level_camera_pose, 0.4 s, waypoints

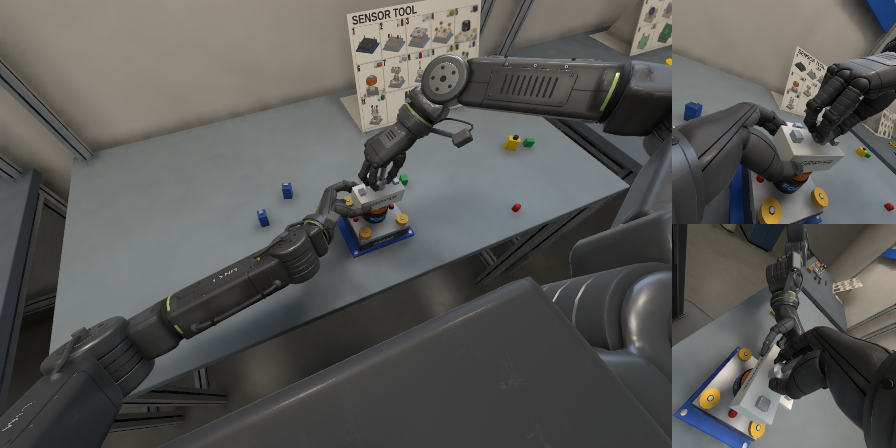R 88 423 370, 0 100 0, -93 1 -38, 17, tips 13 24 105, 20 53 106, 5 55 105, -9 36 47, -18 35 42. L 51 463 358, 87 34 36, 39 0 -92, 40, tips 12 -13 105, 20 -65 105, 5 -65 105, -9 -35 47, -18 -35 43. Base. Head -23 57. Camera 583, 0 84 54, 100 0 0
R522606343500600500407501462017t500500500i500500500m500500500r500500500l500500500 L513616340587534536539500408040t500500500i500500500m500500500r500500500l500500500 B500500500 E500500

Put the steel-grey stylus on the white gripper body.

R522607343500600500403500475003t502514496i498492497m500493498l501499501 L513616339587534536539500408025t503465488i498520495m500519494r500499500l500499500
